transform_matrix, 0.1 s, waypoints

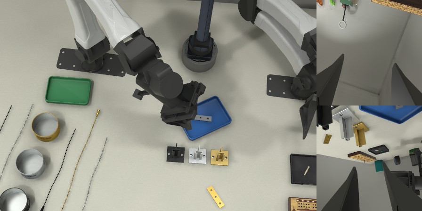R 259 -7 127, 15 75 -64, -98 21 1, 40. L 264 314 127, 98 -14 -17, 13 99 -7, 75. Camera 808 -38 1310, -44 -4 -90, -13 99 2
right matrix: -0.138 -0.979 0.153 0.259 -0.630 0.206 0.749 -0.007 -0.764 0.007 -0.645 0.127; gripper: 0.040
left matrix: -0.173 0.126 0.977 0.264 -0.045 0.990 -0.136 0.314 -0.984 -0.068 -0.166 0.127; gripper: 0.075

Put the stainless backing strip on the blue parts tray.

done
